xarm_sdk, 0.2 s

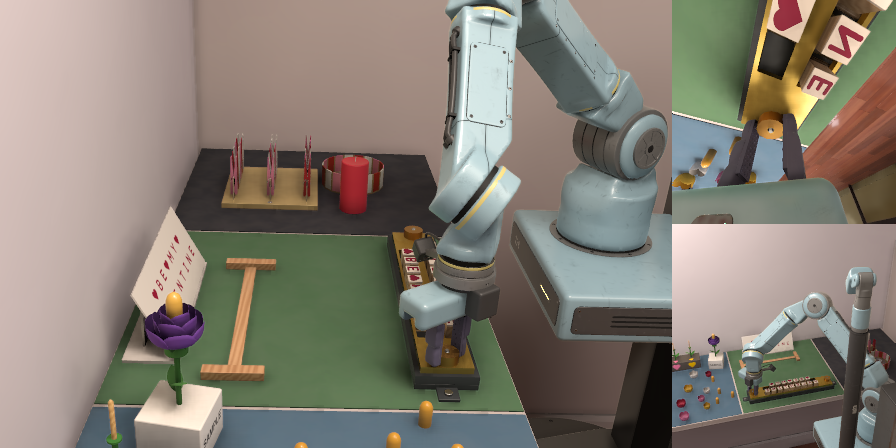R 379 407 42, 1 0 -100, -83 -56 -1, 28. Camera 557 1170 540, -4 -91 -41, -100 2 4
arm.set_servo_cartesian([379.4, 406.9, 41.9, -179.6, 0.0, -56.0])
arm.set_gripper_position(328)

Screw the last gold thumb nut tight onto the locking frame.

arm.set_servo_cartesian([379.3, 407.2, 41.9, -179.7, -0.2, -56.4])
arm.set_gripper_position(222)
